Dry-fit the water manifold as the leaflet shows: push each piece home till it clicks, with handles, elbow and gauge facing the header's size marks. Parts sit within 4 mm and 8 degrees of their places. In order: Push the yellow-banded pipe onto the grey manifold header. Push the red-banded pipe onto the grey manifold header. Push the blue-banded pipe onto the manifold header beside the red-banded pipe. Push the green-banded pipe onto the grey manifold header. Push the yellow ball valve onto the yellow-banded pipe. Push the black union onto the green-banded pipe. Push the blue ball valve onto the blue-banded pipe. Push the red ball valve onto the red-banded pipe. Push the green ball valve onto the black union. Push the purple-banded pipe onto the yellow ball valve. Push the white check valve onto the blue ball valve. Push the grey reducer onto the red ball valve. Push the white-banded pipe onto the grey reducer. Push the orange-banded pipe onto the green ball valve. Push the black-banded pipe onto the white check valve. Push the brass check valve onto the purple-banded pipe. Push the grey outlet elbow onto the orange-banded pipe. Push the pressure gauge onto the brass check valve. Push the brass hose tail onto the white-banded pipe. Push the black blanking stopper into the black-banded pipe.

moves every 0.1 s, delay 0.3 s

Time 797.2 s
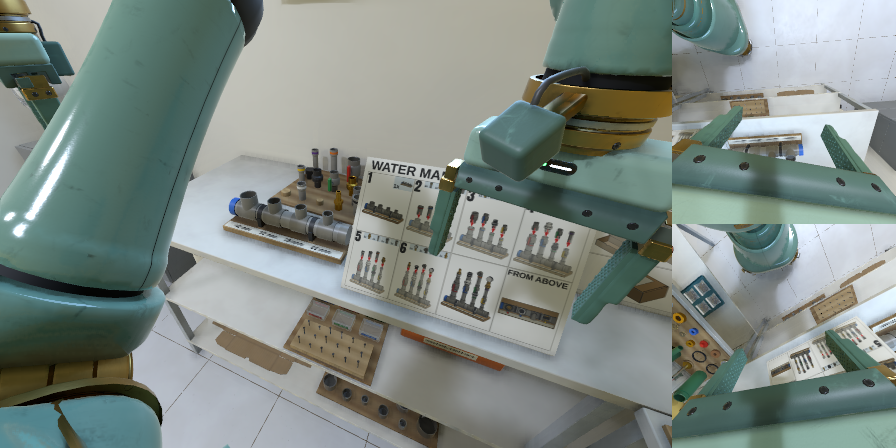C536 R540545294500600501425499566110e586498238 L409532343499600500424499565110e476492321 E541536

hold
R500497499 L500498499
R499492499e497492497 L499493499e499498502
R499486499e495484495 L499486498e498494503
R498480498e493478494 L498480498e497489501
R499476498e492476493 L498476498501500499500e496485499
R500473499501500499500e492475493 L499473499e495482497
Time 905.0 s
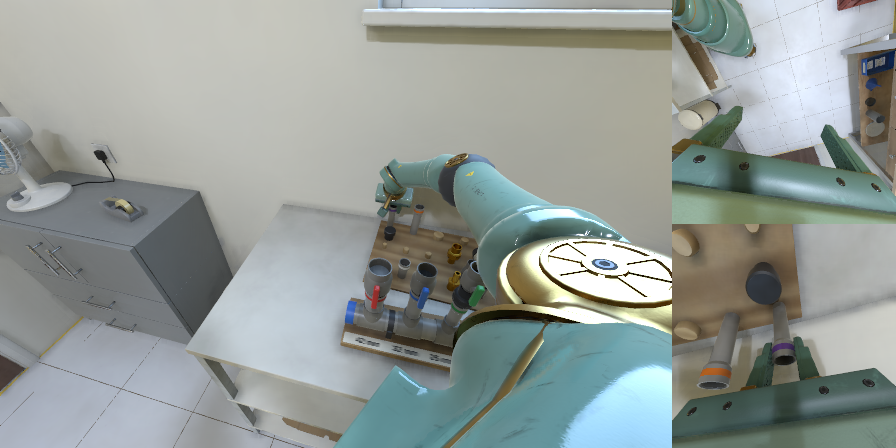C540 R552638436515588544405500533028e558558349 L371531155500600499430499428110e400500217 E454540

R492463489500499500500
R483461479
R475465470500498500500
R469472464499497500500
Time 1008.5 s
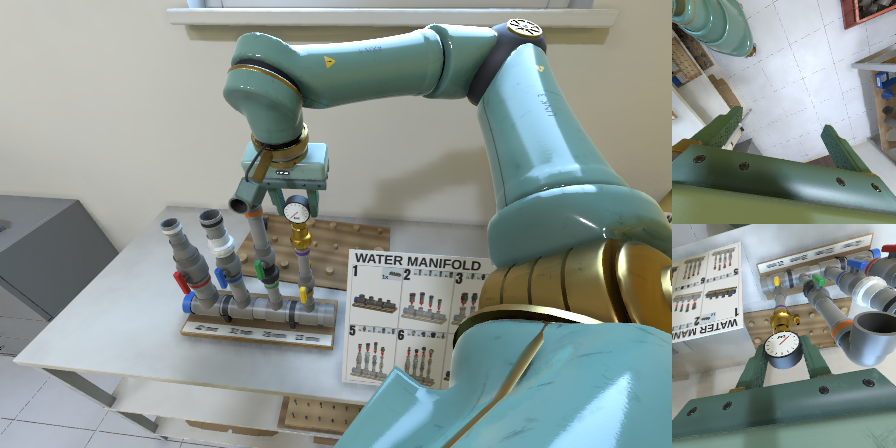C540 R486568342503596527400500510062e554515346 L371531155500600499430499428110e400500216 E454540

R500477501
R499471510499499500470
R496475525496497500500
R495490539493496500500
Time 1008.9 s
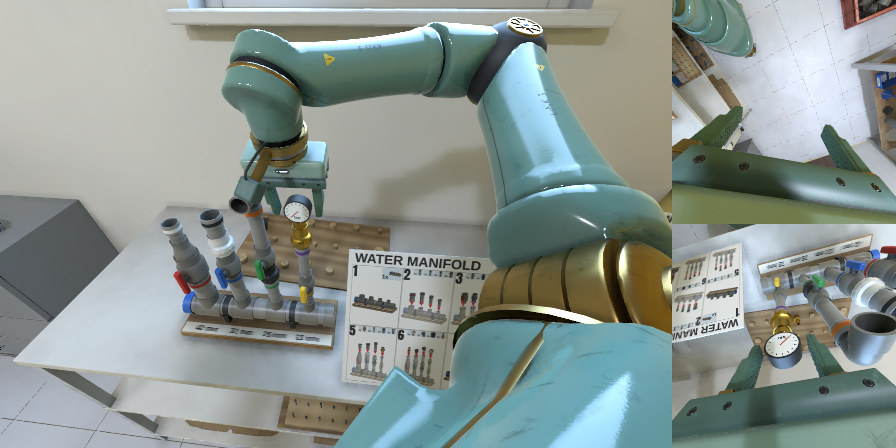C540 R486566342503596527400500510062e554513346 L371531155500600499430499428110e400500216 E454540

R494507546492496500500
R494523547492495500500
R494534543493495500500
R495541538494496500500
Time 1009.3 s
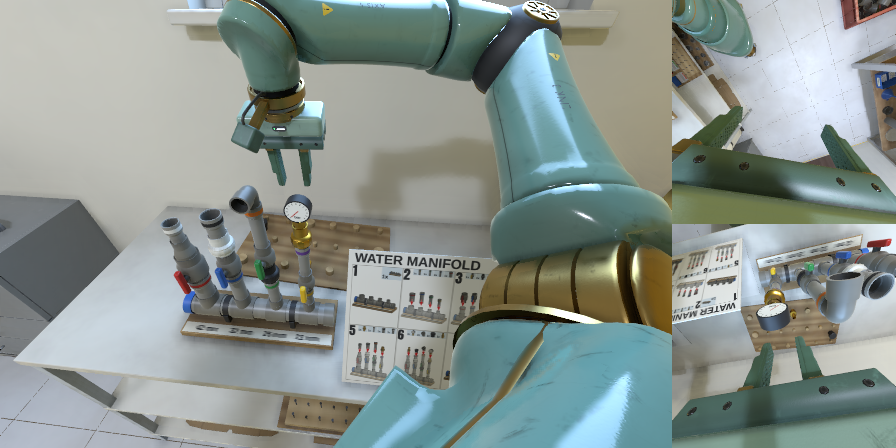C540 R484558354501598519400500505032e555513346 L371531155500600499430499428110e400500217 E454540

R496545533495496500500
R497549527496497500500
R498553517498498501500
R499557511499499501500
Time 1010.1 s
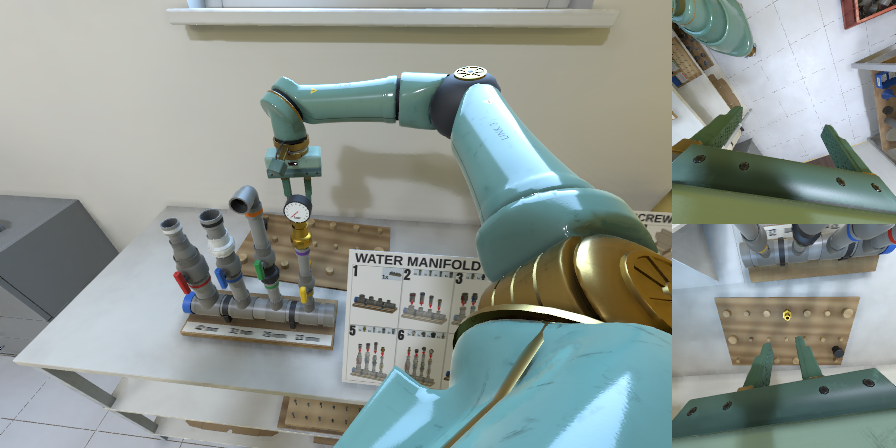C540 R481595379501600504400501496032e547532351 L371531155500600499430499428110e400500217 E454540

R499557508499499501500
R499553507499499501500
R499545506499499501500
R500531504
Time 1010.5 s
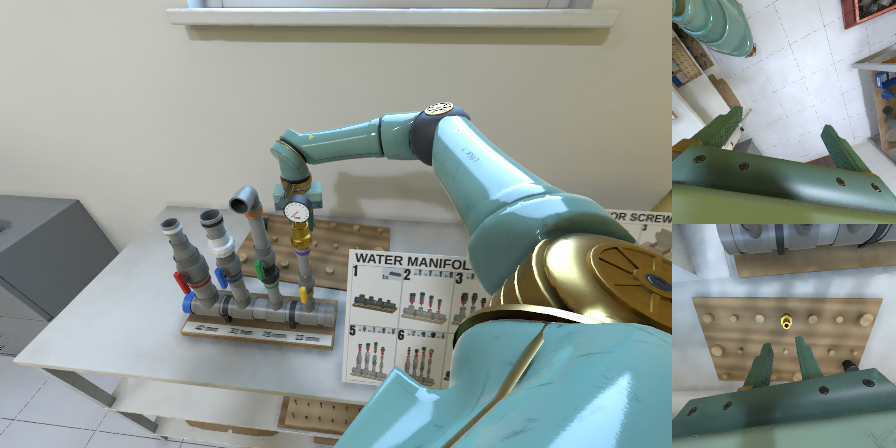C540 R480619383501600502400501495032e541545352 L371531155500600499430499428110e400500217 E454540

R500514501
hold
hold
hold
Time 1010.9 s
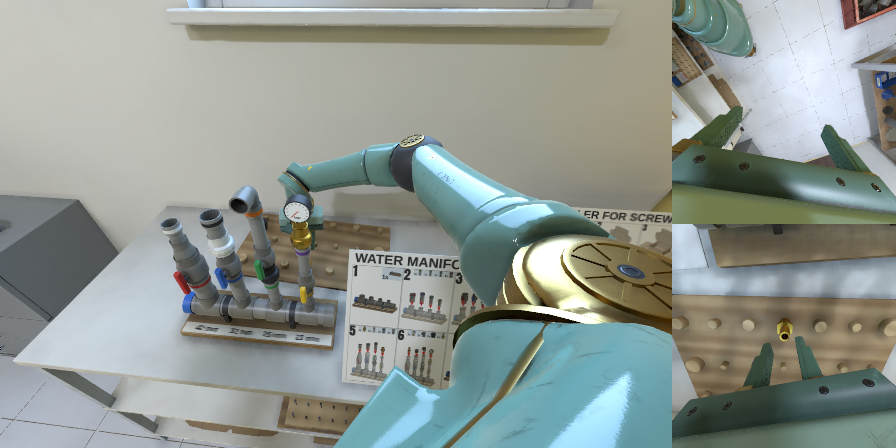C540 R480636386500600500400500494032e536552350 L371531155500600499430499428110e400500216 E454540

R500514499
R500527498499500500500
R500529498
R500523500
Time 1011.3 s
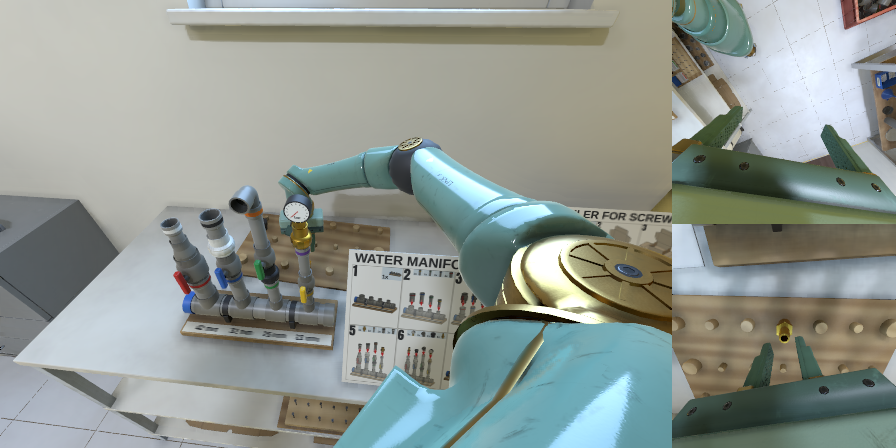C540 R480636386500600501400500494032e536554350 L371531155500600499430499428110e400500217 E454540

R500512500
R500504499
hold
R501500500500500500468
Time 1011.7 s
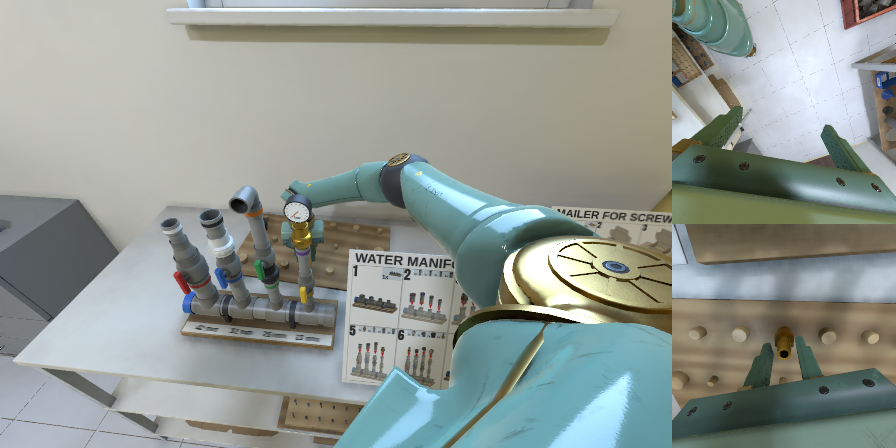C540 R480648386500600499400500494032e532560349 L371531155500600499430499428110e400500217 E454540

hold
hold
hold
R500497500
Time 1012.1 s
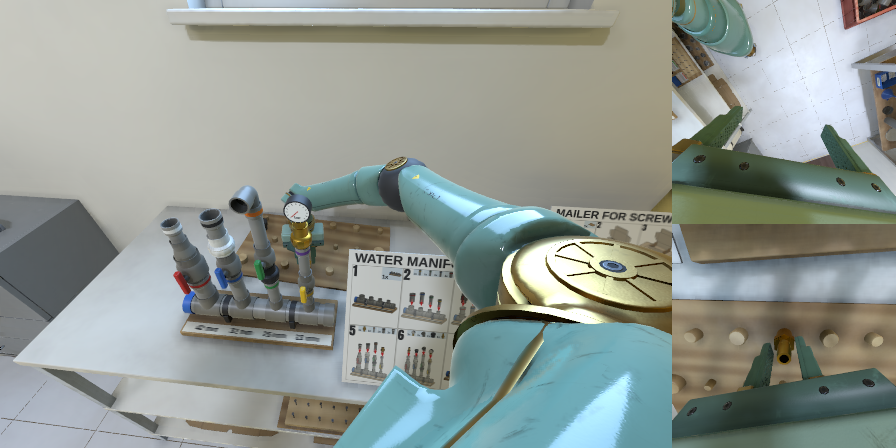C540 R480648386500600500400500494015e532560349 L371531155500600499430499428110e400500217 E454540

R500484500
R499469500
R497455498
R495446496500499499500
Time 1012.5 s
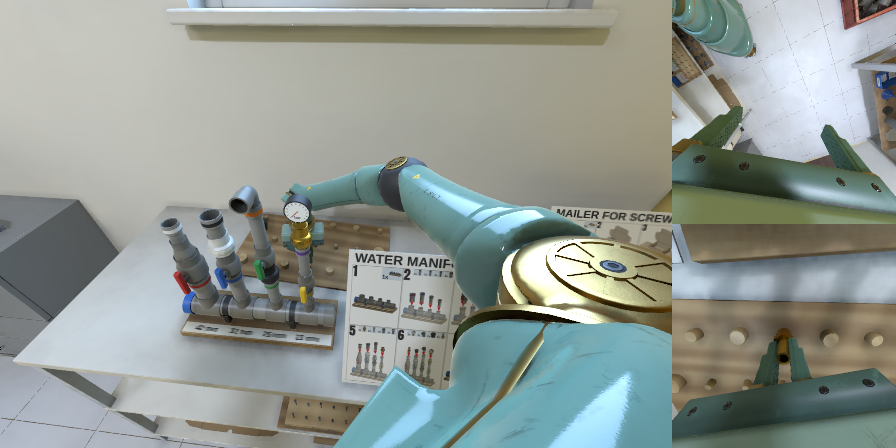C540 R480646386500600500400500494015e533558349 L371531155500600499430499428110e400500216 E454540

R493442494
R491443494
R490443493
R489442493
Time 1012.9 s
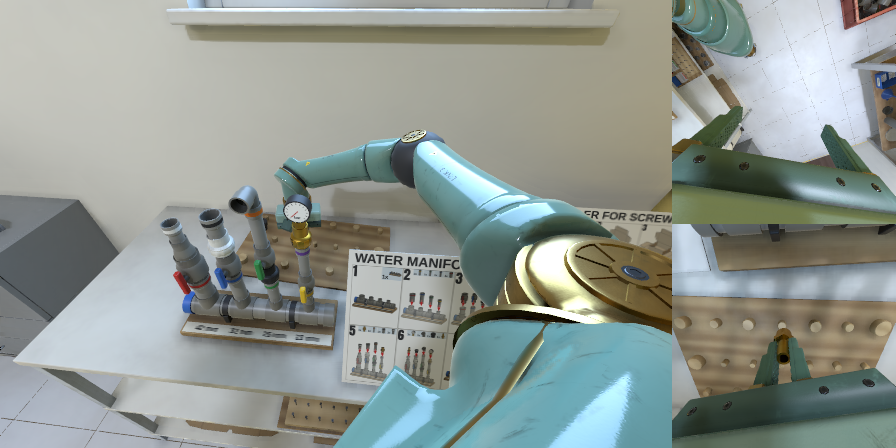C540 R478624384500600500400500493015e538546351 L371531155500600499430499428110e400500217 E454540

R489443493
R489442493500499500500
R489443493
R487444491
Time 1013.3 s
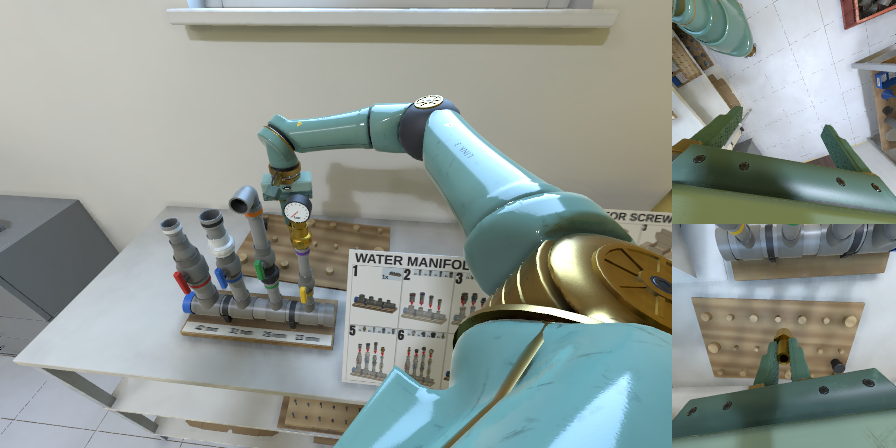C540 R473600381500600500400500493015e538534351 L371531155500600499430499428110e400500217 E454540

R477453484
R467465478500499499500
R459473473500498499500
R455477470500498500500
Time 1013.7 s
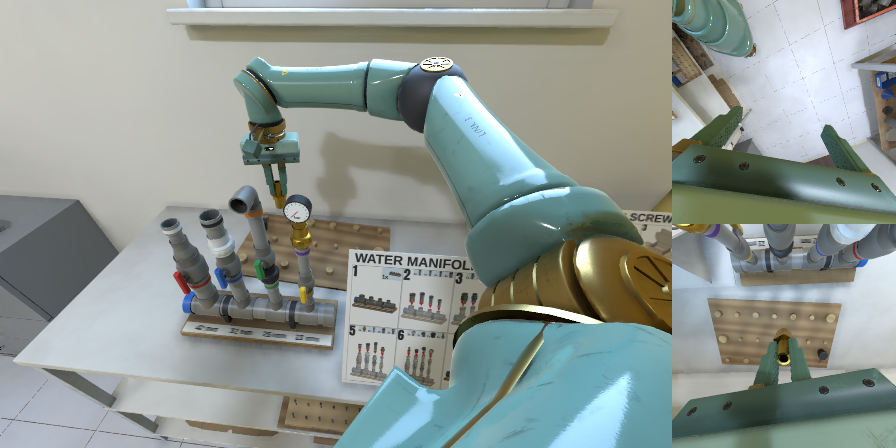C540 R467578377500600500400500492015e533523349 L371531155500600499430499428110e400500217 E454540

R455480469500498501500
R456480470500498501500
R456479470500498501500
R455480470501498500500
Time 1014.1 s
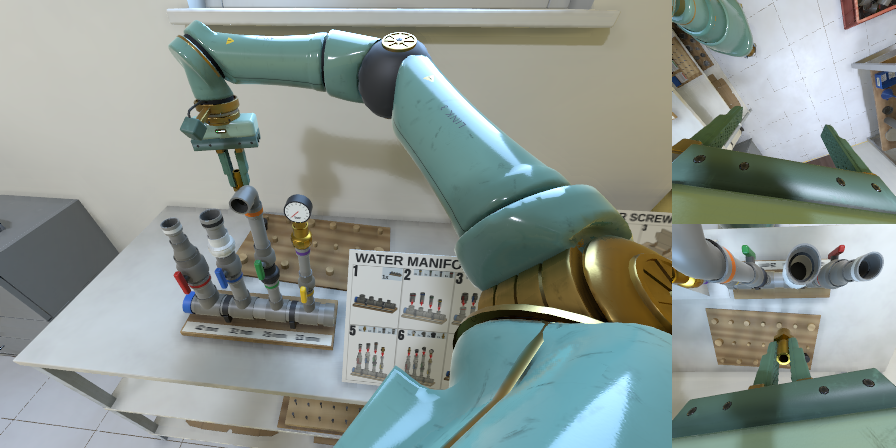C540 R449568365501600500401501489015e517517343 L371531155500600499430499428110e400500217 E454540

R456482470501498500500
R461487473500498501500
R476498483500499501500
R492509495
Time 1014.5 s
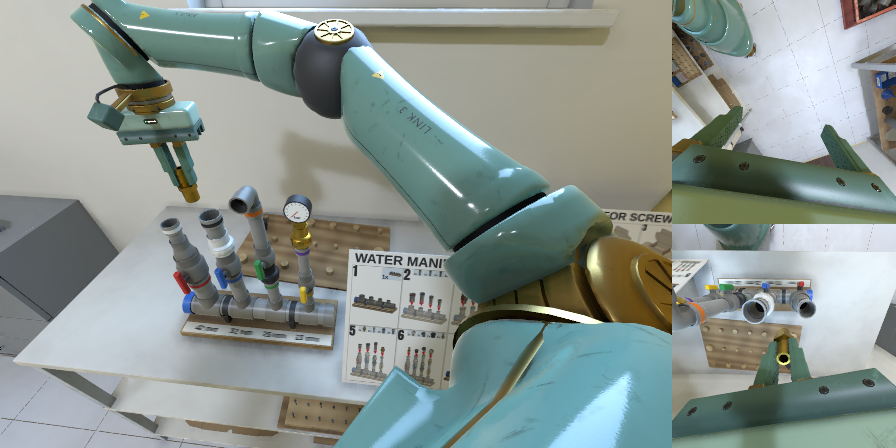C540 R430560352501600500401501486015e497515330 L371531155500600499430499428110e400500217 E454540

R501509501
hold
hold
hold
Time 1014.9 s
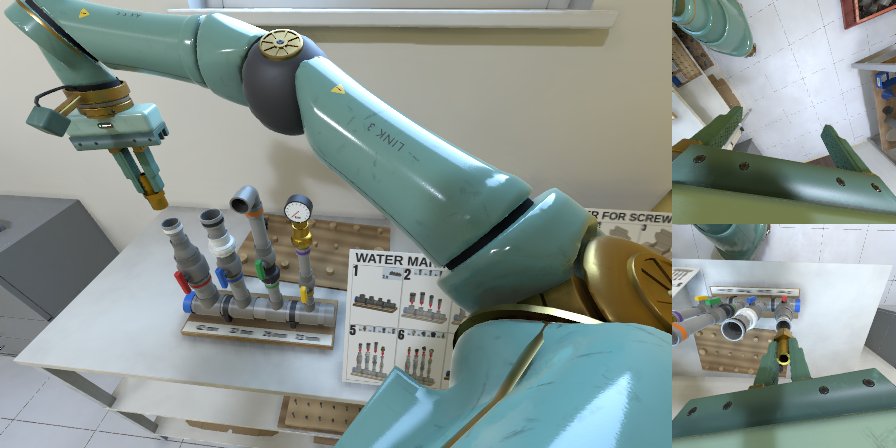C540 R423561348500600500401500485015e491517325 L371531155500600499430499428110e400500216 E454540

hold
hold
R501500501
hold
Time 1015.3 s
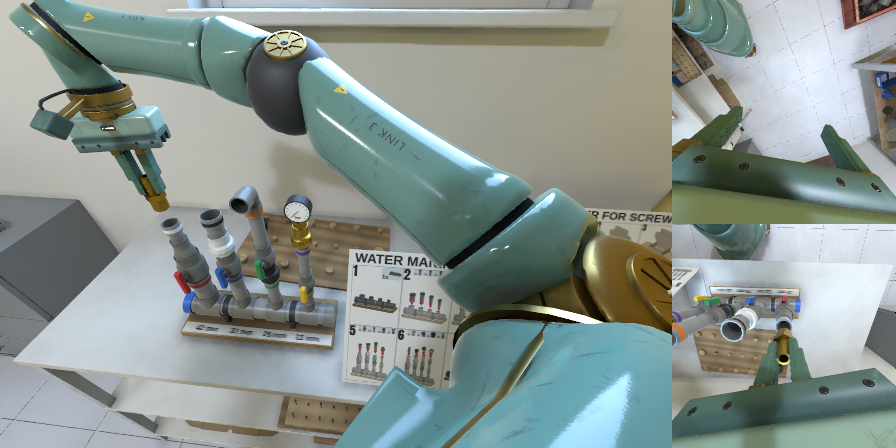C540 R423561348500600500401500485015e491517326 L371531155500600499430500428110e400500217 E454540

R501499500
hold
hold
hold
R501510498
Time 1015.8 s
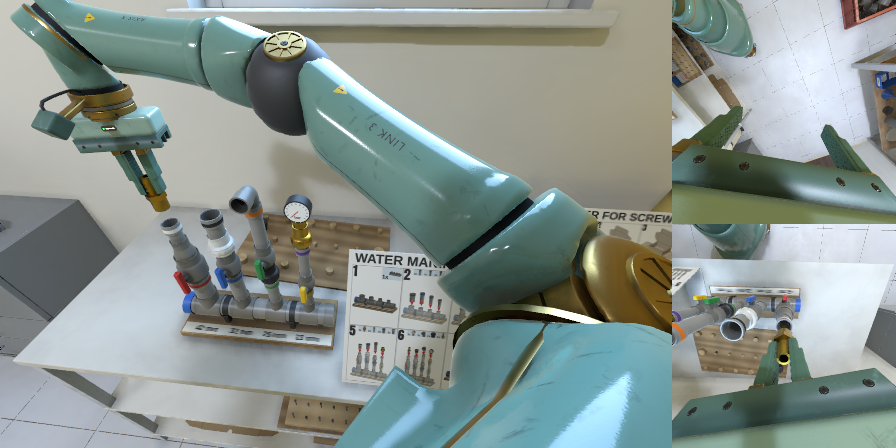C540 R424561348500600500401500485015e491517326 L371531155500600499430499428110e400500217 E454540

R501520497
R501521498
R500517499
R500514500
R501514500
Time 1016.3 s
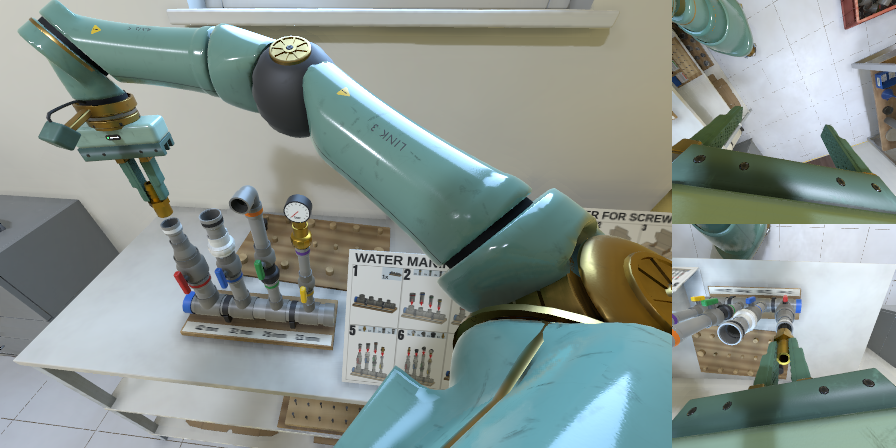C540 R424567347500600500401500485015e493519328 L371531155500600499430499428110e400500217 E454540

R501515500
R501514500
R501509499
hold
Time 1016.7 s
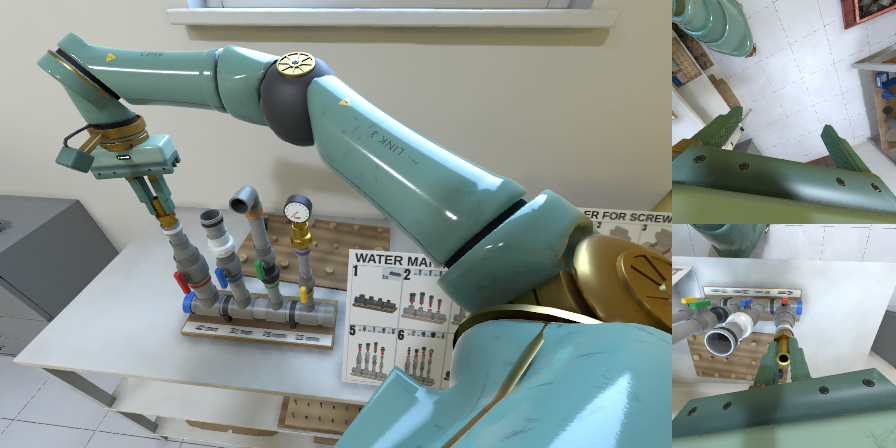C540 R424573348500600500401500485015e494522330 L371531155500600499430499428110e400500217 E454540

hold
R501503500
R502499500
R502498500
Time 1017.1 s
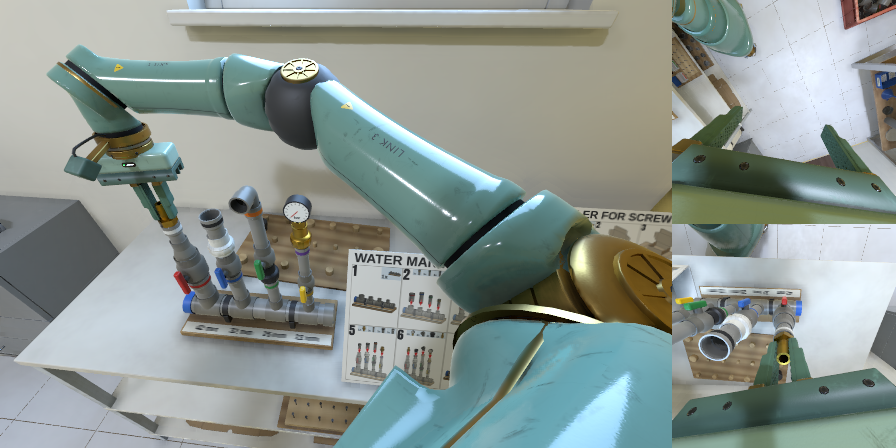C540 R423575348499600500401499485015e494523331 L371531155500600499430499428110e400500217 E454540

hold
hold
R502498499500500499517
hold
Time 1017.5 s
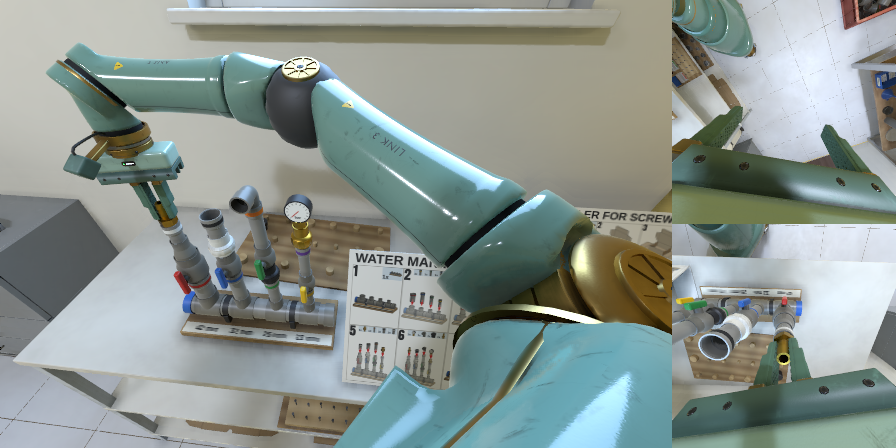C540 R424574348499600500401499485015e494522331 L371531155500600499430499428110e401500216 E454540

hold
hold
R500492500
R500479500
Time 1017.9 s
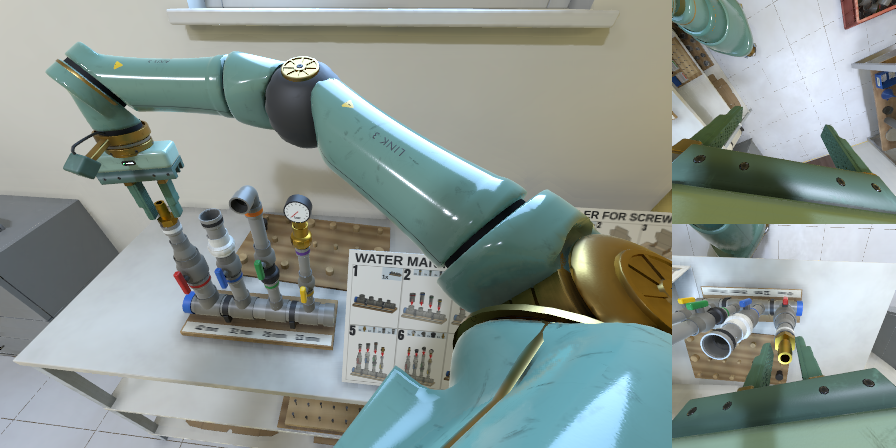C540 R424574348500600500401500485032e494522330 L371531155500600499430499428110e400500217 E454540

R500465500
R500454500
R500452500
R500459499
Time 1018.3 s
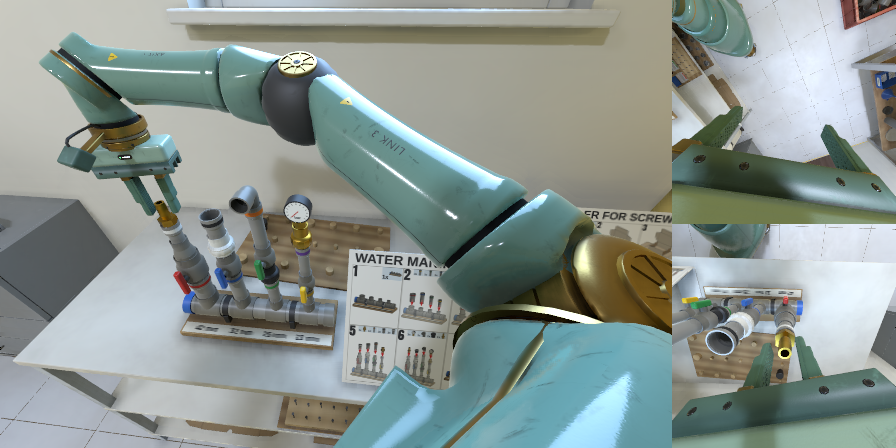C540 R424568347500600500401500485032e493518328 L371531155500600499430499428110e400500216 E454540

R500473499
R501488500
R501497500
hold
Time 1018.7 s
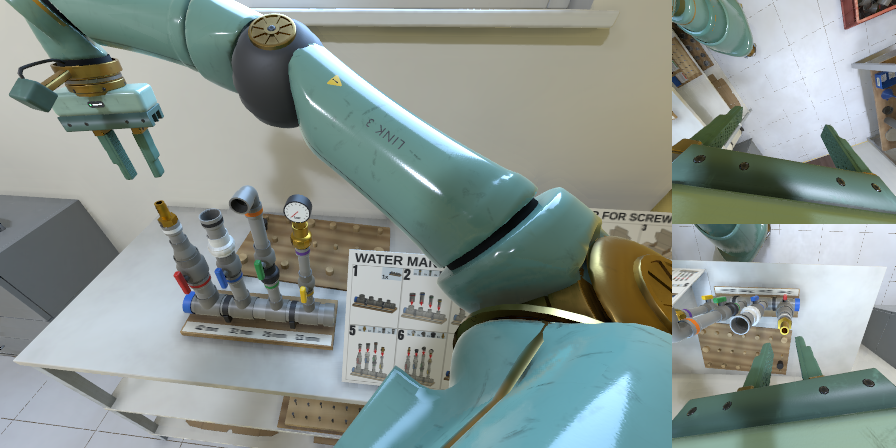C540 R424550348500600499401500485032e488512319 L371531155500600499430499428110e400500217 E454540

hold
hold
L501499497499499500500
L503498493498498500500
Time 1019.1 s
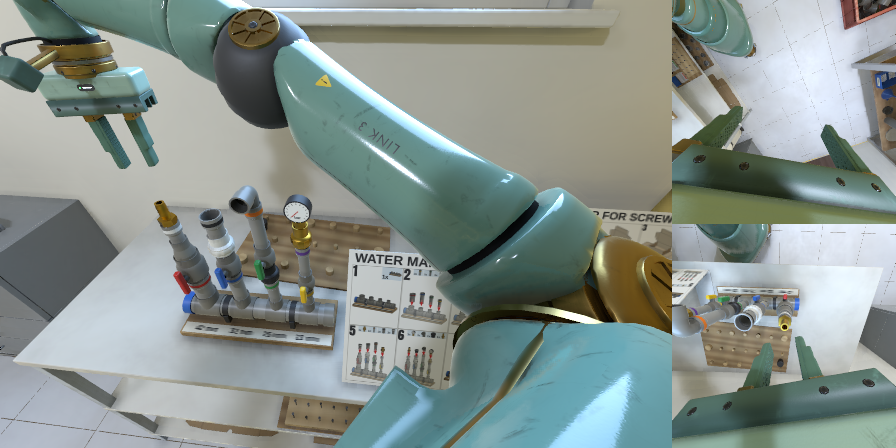C540 R424549347500600499401500485032e487512319 L371531155500600499430499428110e400500217 E454540

L505497488496496500500
L506496483494494500500e491510495
L507494479492492499500e488514493
L510492475490491499500e487516491
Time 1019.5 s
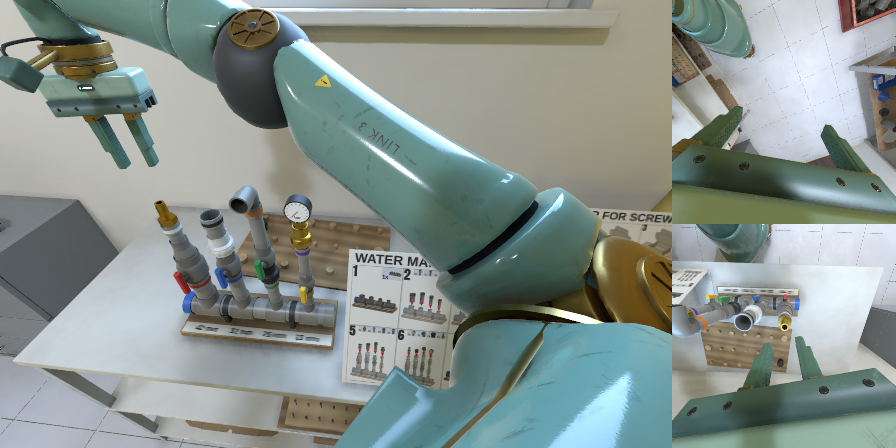C540 R424549347500600499401500485032e487512319 L372530153500600496432497426110e399501216 E454540

L513488473488490499500e486518489
L516484472485489499500e485521488
L518480471482488498500e484524486
L520475472480487498500e485525485
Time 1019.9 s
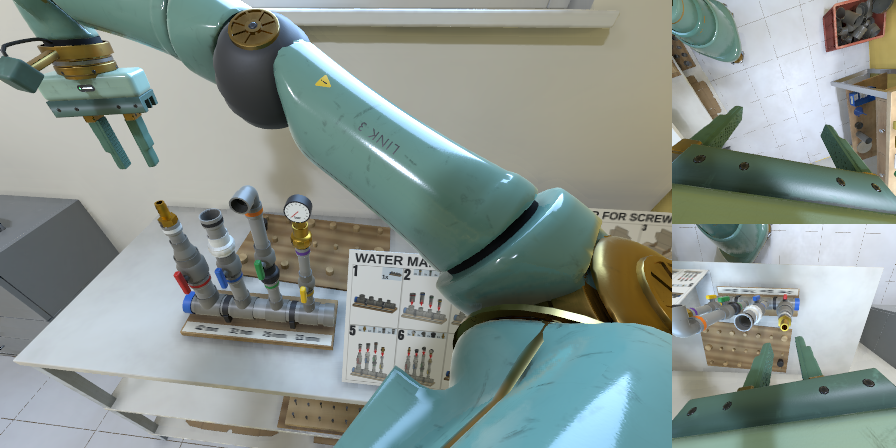C540 R424549347500600499401500485032e487512319 L376527143502598482442487419110e394507212 E454540

L521470474477486498500e485526481
L522464479475486497500e485531478
L521458486472487495500e486531474
L520453494469487494500e488533472
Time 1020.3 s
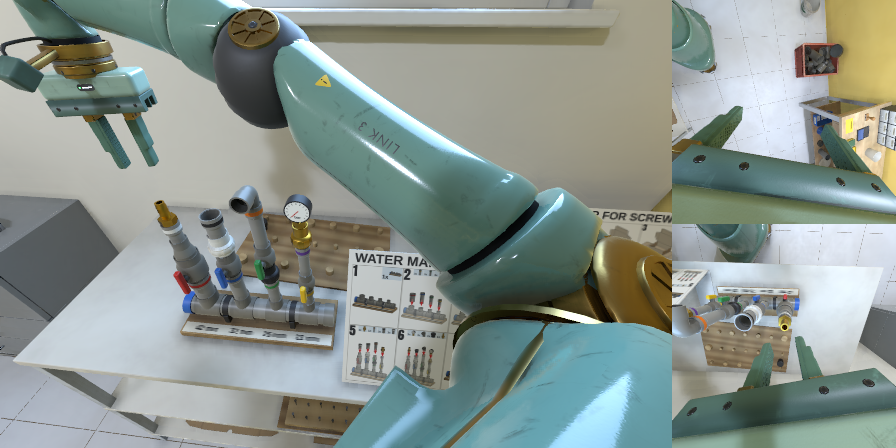C540 R424548347500600499401500485032e487512319 L384516131510589456458464417110e388517205 E454540

L517450505466487493500e490534469
L511449516464488491500e493532467
L505449528462488489500e496532465
L498453540460489487500e499530463
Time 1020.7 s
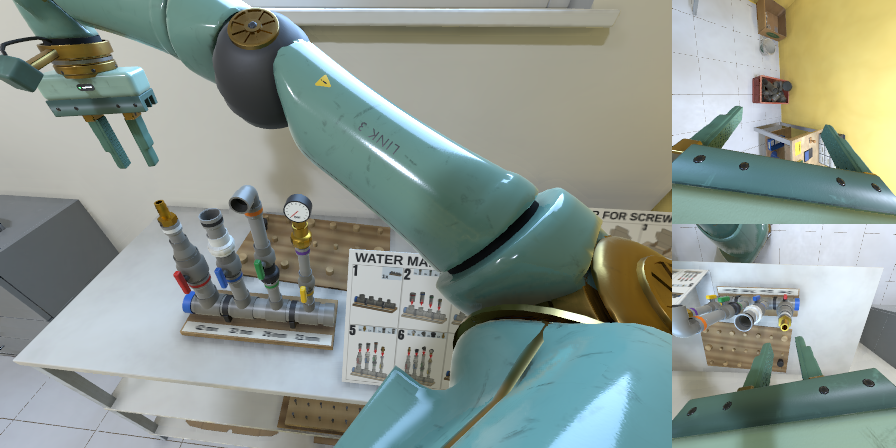C540 R424548347500600499401500485032e487512318 L392496128527561425469432433110e383530194 E454540

L489462551459490485500e503531459
L483472562458490484500e506526459
L488486574460486484500e507519464
R501500500 L510501585469478491500e505510478
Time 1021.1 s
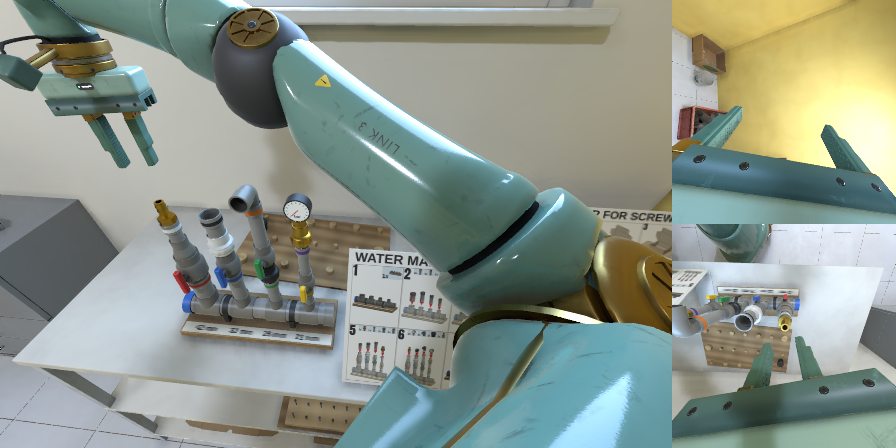C540 R424548347500600500401500485032e487512319 L391477144546505412462411475110e382543178 E454540

L537514586482473501500e501501495
L557523578495472511500e499495504
L567531567507474518500e497489510
L570540557518476522500e497486510
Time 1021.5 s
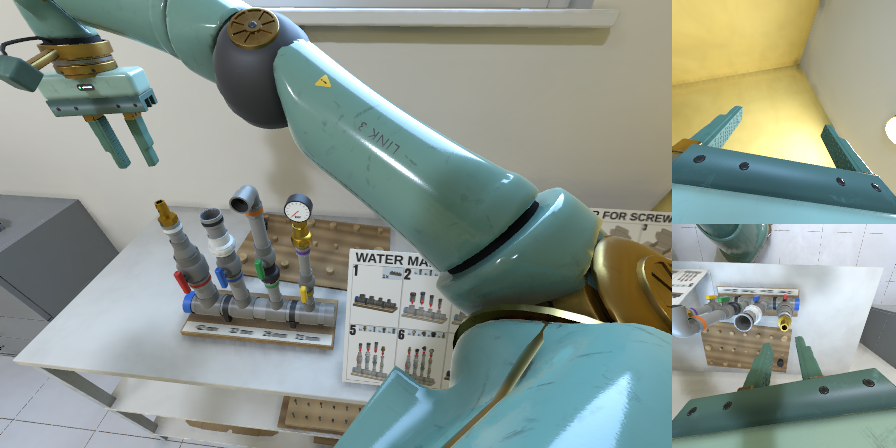C540 R424548348500600500401500485032e488512319 L394477179566461436452413503110e384548169 E454540

L566550551526480525500e497484512
L556557546531485528500e498482510
L545562541534491530500e499479508
L532564536536497532500e499481508
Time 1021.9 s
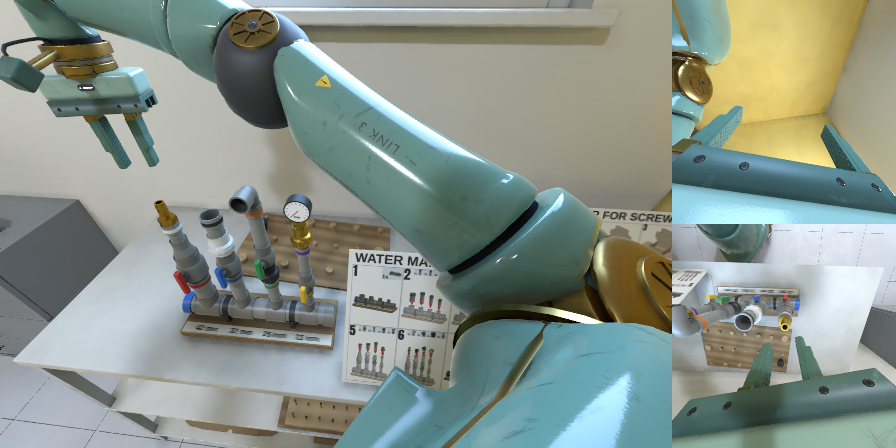C540 R424549348500600499401500485032e487512319 L422493204591494458481406471110e383544174 E454540

L519563533536503533500e500480509
L506559531534509533500e501479509
L496554529532514534500e501479507
L488547526529517534500e501482506
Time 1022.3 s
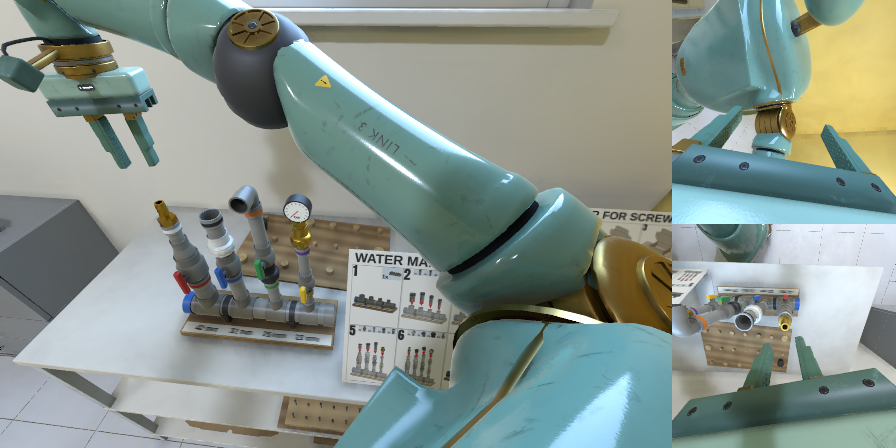C540 R424548347500600499401500485032e487512319 L437519220583550475519432429110e382536177 E454540

L481539524526520534500e502481504
L476530523523522533500e503480503
L474522521520523532500e503483503
L474514520516523530500e503485505
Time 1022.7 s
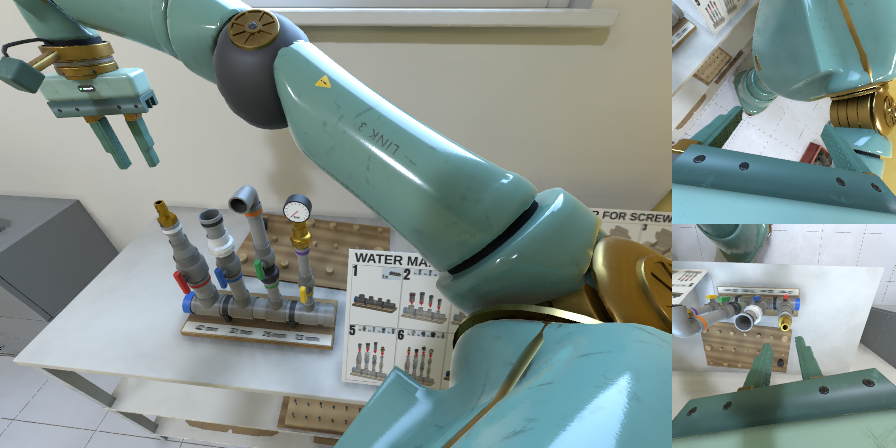C540 R424548347500600499401500485032e487512319 L433540231545589489520478404110e383528180 E454540

L474508519513522529500e503485502
L476503517510521527500e504485503
L479499515508519525500e504486502
L482496513506517523500e503489503
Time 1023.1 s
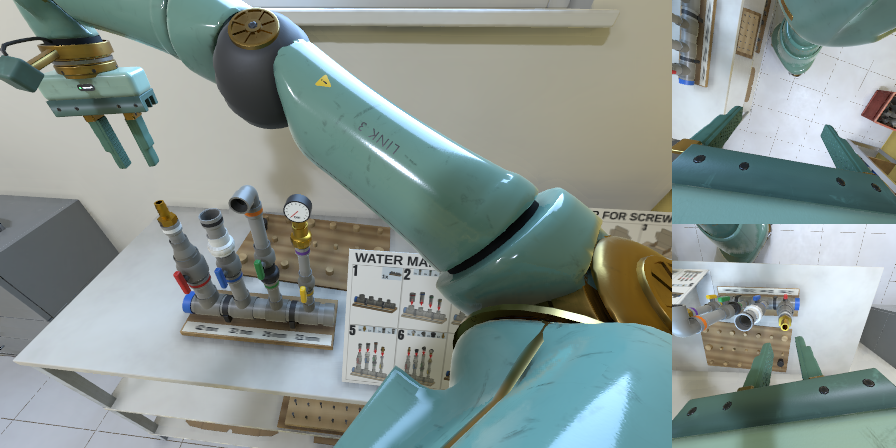C540 R424548348500600499401500485032e487512319 L422548240503600504490504401110e384522181 E454540

L484494511505515521500e503491502
L487493510503513518500e502492502
L490494507502510514500
L493495505502508511500
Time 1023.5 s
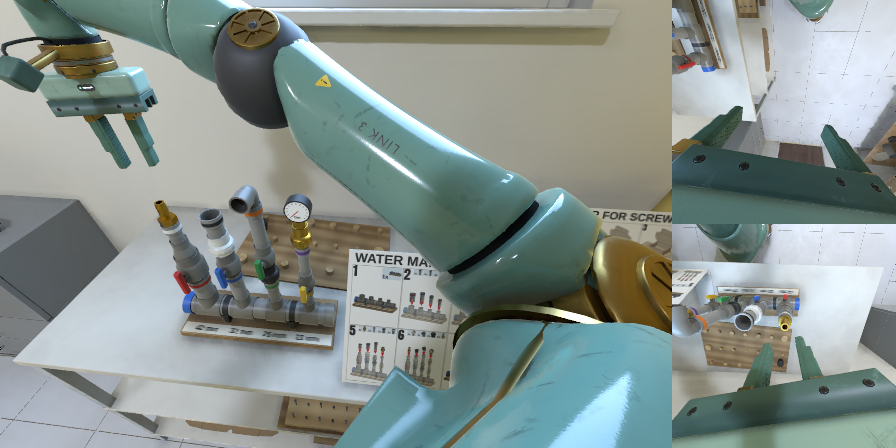C540 R424548348500600499401500485032e487512319 L413548245473595516463506407110e385518182 E454540

L496496503501505507500
L498497502500503504500
hold
hold
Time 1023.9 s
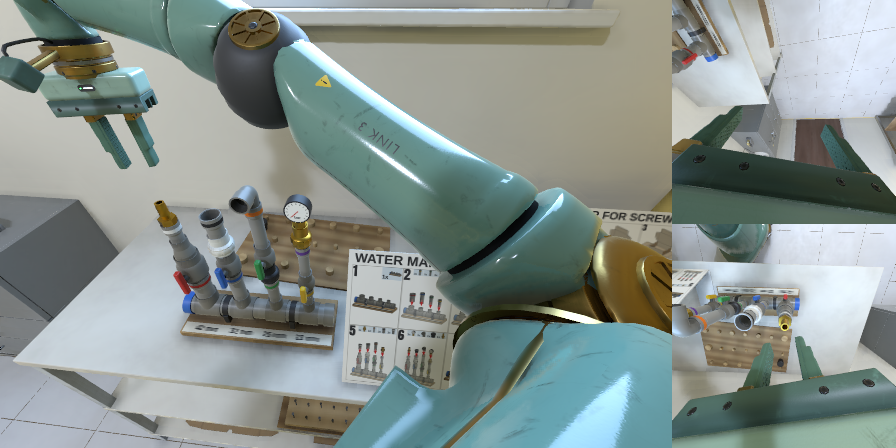C540 R424549348500600499401500485032e487512319 L410546248460589522452501412110e386515182 E454540

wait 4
L501499499
hold
hold
hold
B500501498
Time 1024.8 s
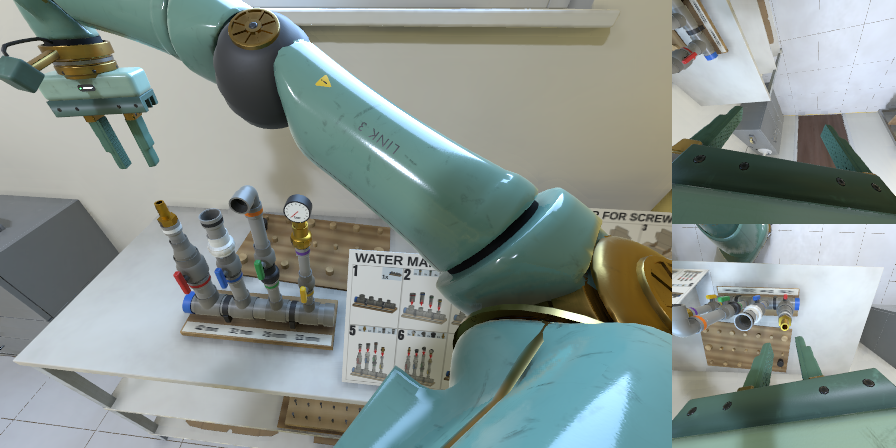C540 R424549348500600499401500485032e487512319 L410546248459588523451500413110e386515182 E454540

B500503494
B500505488
B500508482
B500511476
B501514470
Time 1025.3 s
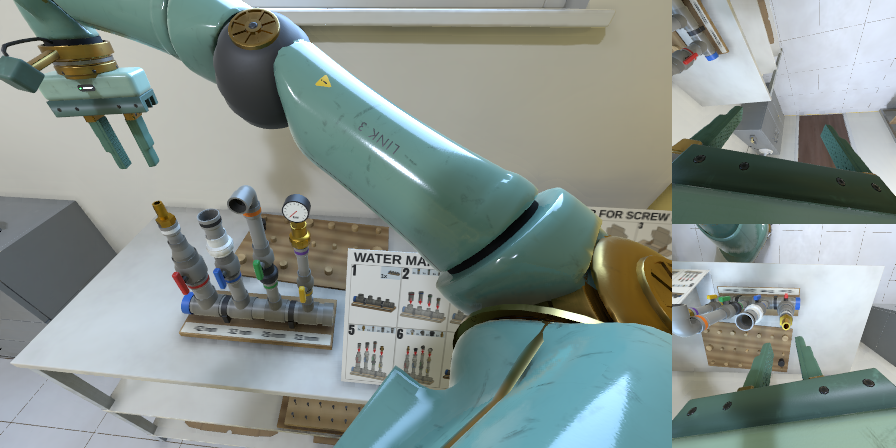C540 R424549348500600499401500485032e487512319 L410546248459588523451500413110e386515182 E454540

B501517464
B501520459
B501522453
B501524448
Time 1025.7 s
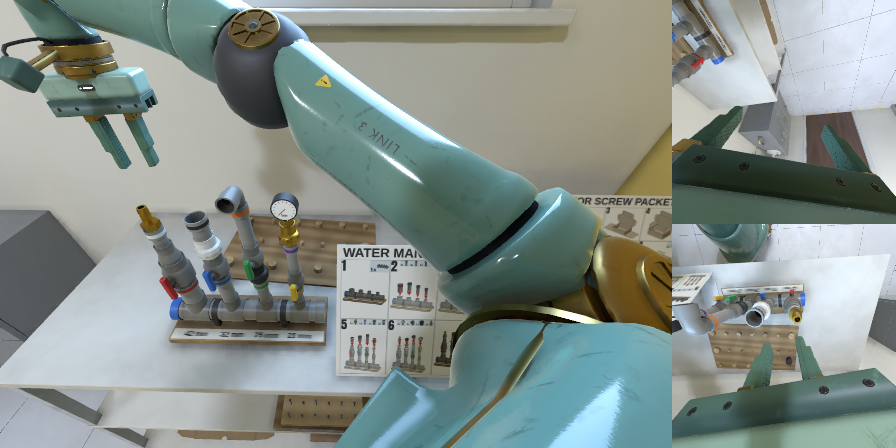C540 R424549348500600499401500485032e487512319 L410546248459588523451500413110e386515182 E454540

B501526444
B501529439
B502531434
B502532431
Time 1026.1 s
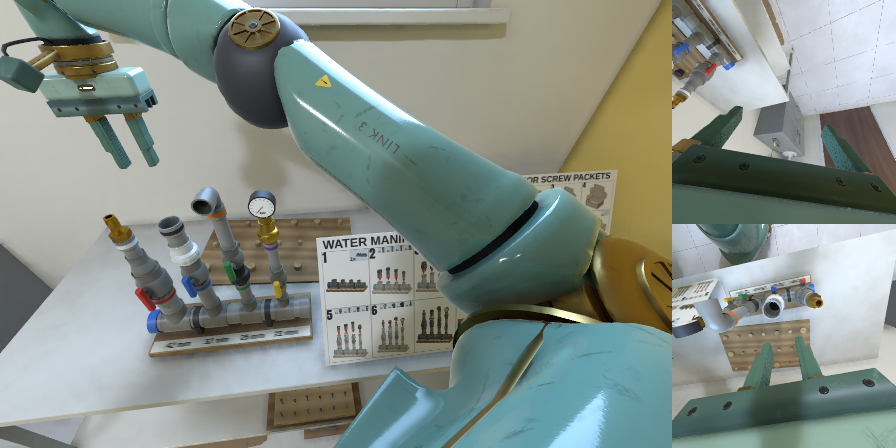C540 R424549348500600499401500485032e487512319 L410546248459588523451500413110e386515182 E454540

B502534427
B503536423
B503537421
B503538419
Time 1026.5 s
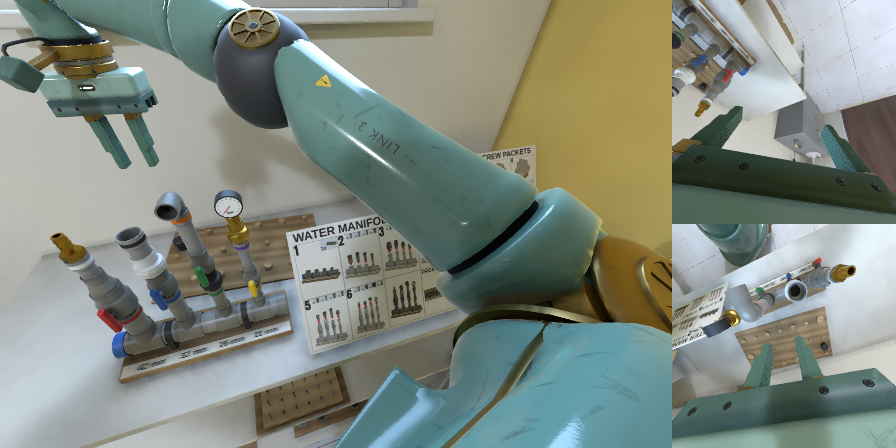C540 R424549348500600499401500485032e487512319 L410546248459588523451500413110e386515182 E454540

B503539417
B503540415
B503541413
B504540413
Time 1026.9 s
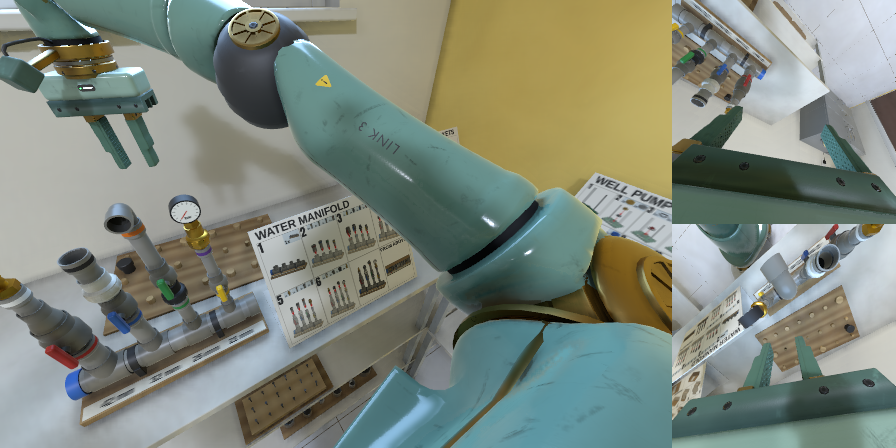C540 R424549348500600499401500485032e487512319 L410546248459588523451500413110e386515182 E454540

B504541412
B503541413
B503540414
B503540413
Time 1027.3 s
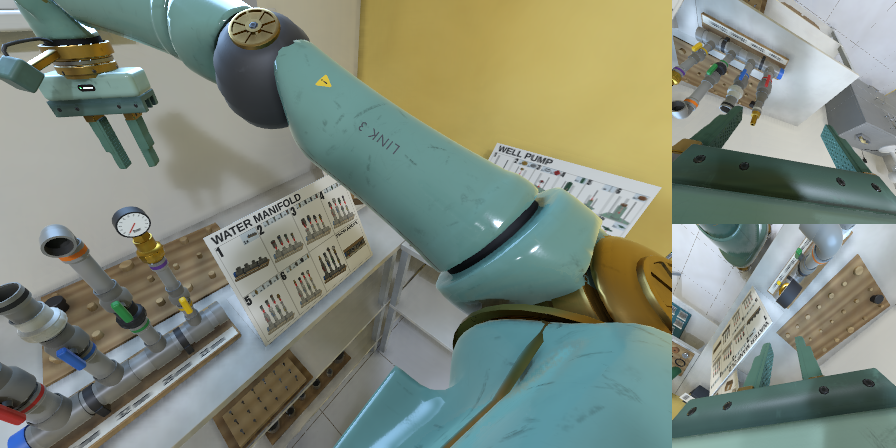C540 R424549348500600499401500485032e487512319 L410546248459588523451500413110e386515182 E454540

B503539416
B503538418
B503537421
B503537422
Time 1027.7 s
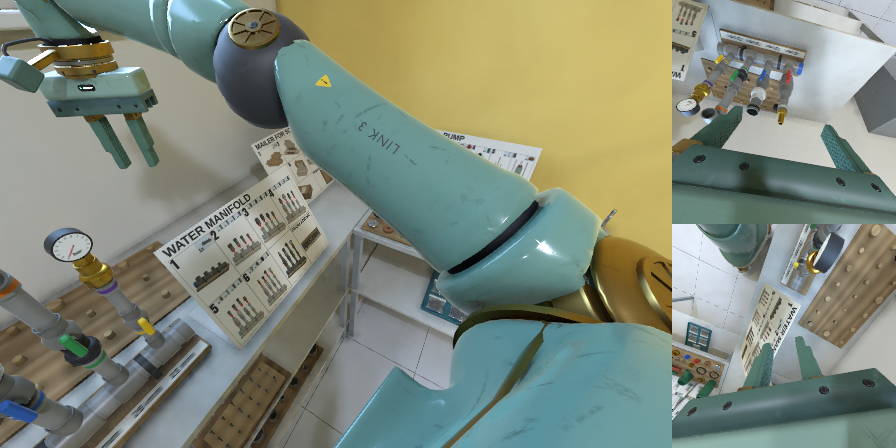C540 R424549348500600499401500485032e487512319 L410546248459588523451500413110e386515182 E454540

B502534427
B502533429
B502531434
B502529438
